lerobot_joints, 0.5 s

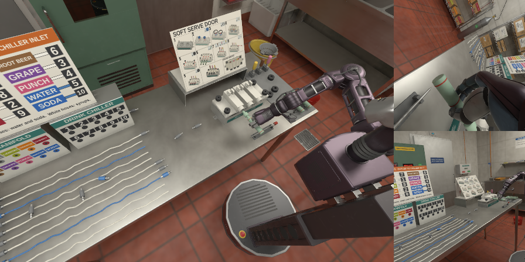R joints 98 24 -105 124 69 -39 -1, 372 99 924, 35 9 -93, -27 96 -1, 18, tips 12 24 104, 20 55 105, 5 55 105, -9 36 47, -18 35 43. Torso joints 612. Base. Camera -32 552 1703, 48 -18 -86, -29 -96 4
{"j1.pos": 98.0, "j2.pos": 23.8, "j3.pos": -104.7, "j4.pos": 124.3, "j5.pos": 68.7, "j6.pos": -38.6, "j7.pos": -1.0, "grip.pos": 23, "thumb_x.pos": 12.2, "thumb_y.pos": 23.9, "thumb_z.pos": 104.2, "index_x.pos": 19.7, "index_y.pos": 55.1, "index_z.pos": 105.3, "middle_x.pos": 5.0, "middle_y.pos": 54.9, "middle_z.pos": 105.0, "ring_x.pos": -8.6, "ring_y.pos": 36.1, "ring_z.pos": 47.2, "little_x.pos": -18.1, "little_y.pos": 35.2, "little_z.pos": 43.0, "t1.pos": 612.5, "forward.pos": 0.0, "left.pos": 0.0, "turn_left.pos": 0.0}

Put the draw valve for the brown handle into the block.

{"j1.pos": 99.0, "j2.pos": 23.1, "j3.pos": -106.1, "j4.pos": 120.7, "j5.pos": 73.3, "j6.pos": -35.9, "j7.pos": -6.0, "grip.pos": 4, "thumb_x.pos": 13.4, "thumb_y.pos": 40.3, "thumb_z.pos": 99.2, "index_x.pos": 18.7, "index_y.pos": 46.9, "index_z.pos": 103.1, "middle_x.pos": 4.7, "middle_y.pos": 47.2, "middle_z.pos": 102.0, "ring_x.pos": -8.8, "ring_y.pos": 35.5, "ring_z.pos": 46.7, "little_x.pos": -17.7, "little_y.pos": 34.8, "little_z.pos": 43.1, "t1.pos": 614.9, "forward.pos": 0.1, "left.pos": 0.2, "turn_left.pos": 0.0}
